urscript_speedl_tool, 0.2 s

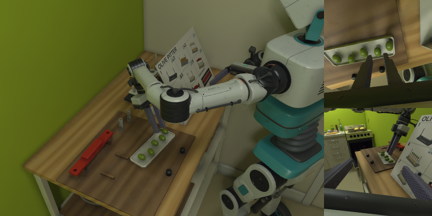R 284 729 1014, -71 16 -68, -65 21 73, 128. L 5 811 847, 33 91 -26, 63 0 78, 28. Base. Camera 885, 1 64 77, 100 -2 0

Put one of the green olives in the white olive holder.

speedl(in_tool([0.000, 0.000, 0.000, 0.00, 0.00, 0.00]), a=5) # right
rq_move(0) # right
speedl(in_tool([0.010, -0.001, 0.018, 0.00, 0.00, 0.00]), a=5) # left
rq_move(199) # left
set_base([0.000, 0.000, 0.00])
